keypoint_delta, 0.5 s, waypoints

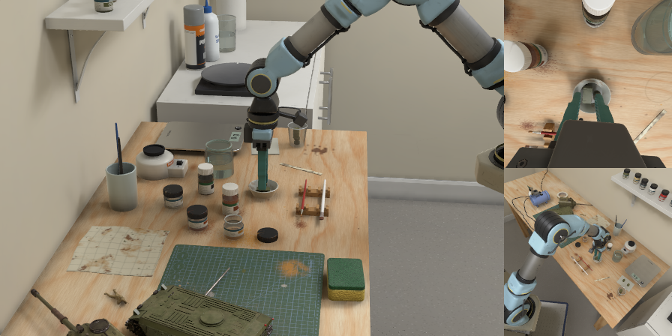R 20 786 1541, 0 100 1, 11 -1 99, 24. Camera 822, 0 44 90, 100 1 0

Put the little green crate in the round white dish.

R508452499498500489501500512
